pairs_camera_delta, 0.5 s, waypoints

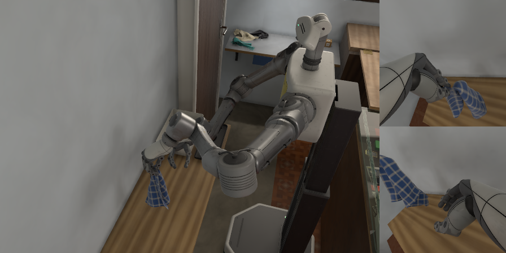R -45 184 1614, 2 94 -35, -100 1 -2, 35, tips 14 25 134, 25 76 136, 7 76 135, -12 77 132. L -138 162 1314, -1 76 65, 94 -22 27, 0, tips 17 -40 135, 25 -53 135, 7 -53 136, -11 -51 131. Base. Camera 1371, 1 -75 -66

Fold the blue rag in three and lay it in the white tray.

R: position x=+0 y=+0 z=+0 grip=-1 thumb thumb_x=+1 thumb_y=+1 thumb_z=+1 index index_x=+0 index_y=-1 index_z=+0 middle middle_x=+0 middle_y=-1 middle_z=+0 ring ring_x=+0 ring_y=-1 ring_z=+0 | L: position x=+9 y=-45 z=+35 rotation rx=+0.3 ry=+6.7 rz=+5.5 thumb thumb_x=+3 thumb_y=-25 thumb_z=-10 index index_x=-4 index_y=+13 index_z=-6 middle middle_x=-1 middle_y=+9 middle_z=-5 ring ring_x=+0 ring_y=+0 ring_z=+0 | base forward=+0 left=+0 turn_left=+0.0
